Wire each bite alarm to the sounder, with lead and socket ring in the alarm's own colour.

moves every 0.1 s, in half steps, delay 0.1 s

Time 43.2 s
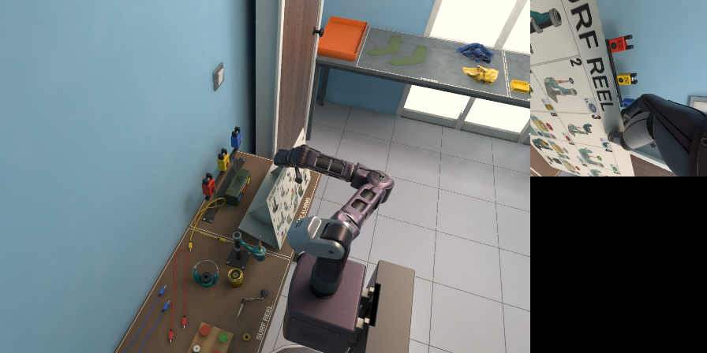C548 R528771503531578554407514533000t513533604i520543606m505543605r492536547l482535543e595734442

R540498482
R540498482
R536504483e527512468
R533508485
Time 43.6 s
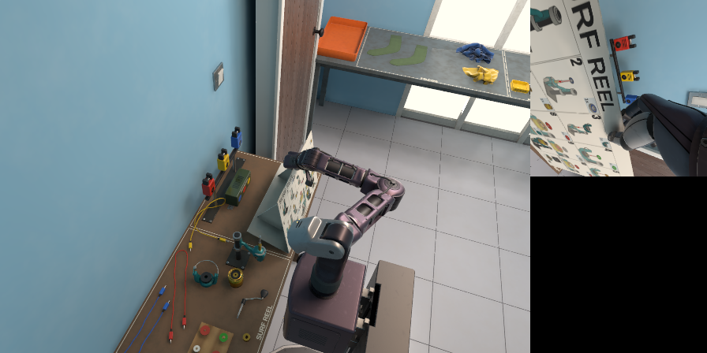C548 R537772500531578554407514533000t513533604i520543606m505544605r492536547l482535543e602735435

R527514488
R522518490
R516520493
R512516492
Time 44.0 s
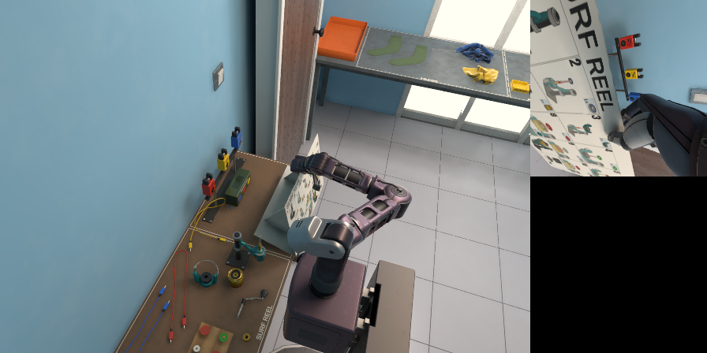C548 R542775499531578554407514533000t513533604i520543606m505544605r492536547l482535543e605737431

R510512493500502500500
R506512495
R496510500498500496500
R484506503498500492500
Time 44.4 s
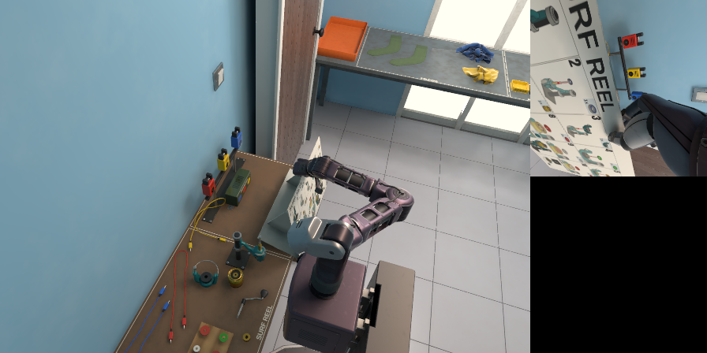C548 R544778498532578554407515533000t513532604i520543606m505543605r492536547l482535543e606737430

R475504507498500490500
R468504508497500488500
R465506510494500487500e465492543
R463508510493500485500e459492545
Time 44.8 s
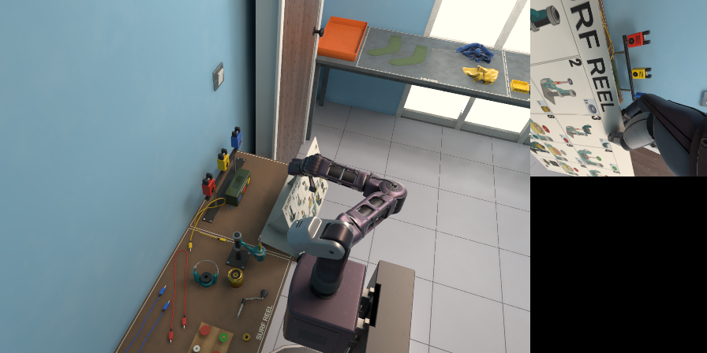C548 R537779500539577551409525533000t513532604i520543606m505544605r492536547l482535543e600735437

R463508510495500485500e458490543
R465508510496500486500
R471508509497500488500t501515494i498492497m499492495r500501500
R477506506498500490500
